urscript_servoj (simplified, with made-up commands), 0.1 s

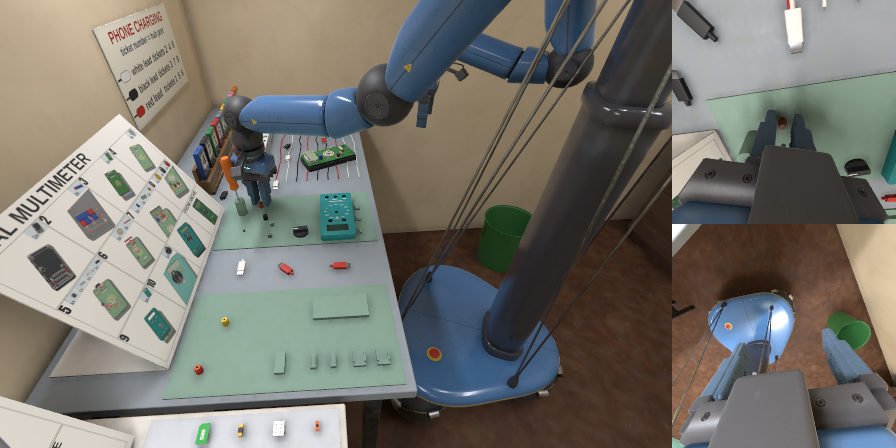R joints 10 -26 131 0 -105 -10, 266 -250 99, 0 0 -100, 0 -100 0, 94. L joints -2 28 56 0 -84 -84, 594 196 21, 0 0 -100, -100 -7 0, 22. Torso joints 756. Base. Camera 153 751 509, 30 -70 -65, -93 -36 -4
right: servoj([0.1766, -0.4609, 2.2923, -0.0049, -1.8303, -0.1762])
right: rq_move(1)
left: servoj([-0.0395, 0.4869, 0.9811, -0.0018, -1.4688, -1.4635])
left: rq_move(196)
set_torso([0.756])
set_base([0.000, 0.000, 0.0000])

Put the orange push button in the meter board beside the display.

left: rq_move(234)
set_base([0.000, 0.000, -0.0002])
